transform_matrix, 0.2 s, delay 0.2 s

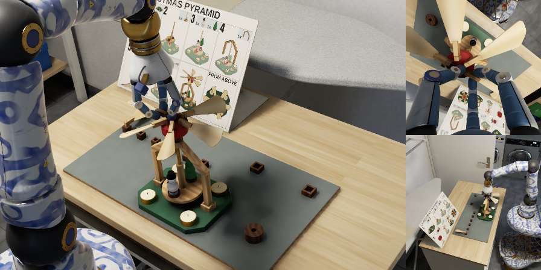R 435 -3 252, 1 -7 -100, 16 99 -7, 15, tips 0 -25 147, 10 4 145, -10 4 144. Base. Camera -375 -594 959, 67 41 -61, 47 -88 -8
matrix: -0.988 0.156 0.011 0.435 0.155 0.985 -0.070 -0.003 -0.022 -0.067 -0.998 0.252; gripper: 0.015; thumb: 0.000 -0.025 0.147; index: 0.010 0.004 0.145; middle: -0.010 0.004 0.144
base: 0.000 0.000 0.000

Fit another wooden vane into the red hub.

matrix: -0.988 0.157 0.011 0.435 0.156 0.985 -0.069 -0.003 -0.022 -0.067 -0.998 0.253; gripper: 0.014; thumb: 0.000 -0.026 0.147; index: 0.010 0.005 0.145
